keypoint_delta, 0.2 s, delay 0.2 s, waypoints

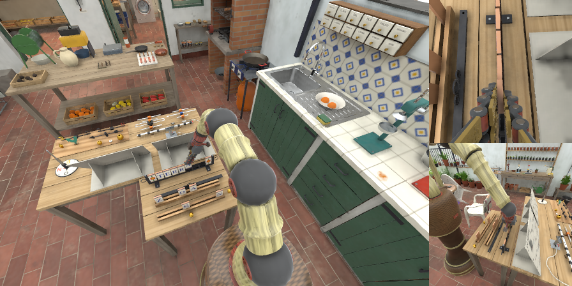R -170 960 647, -39 91 -15, -36 1 93, 7. Base. Camera 1101, 0 77 64, 100 0 0

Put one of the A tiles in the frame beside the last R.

R500531500498502508503501495 B500500500
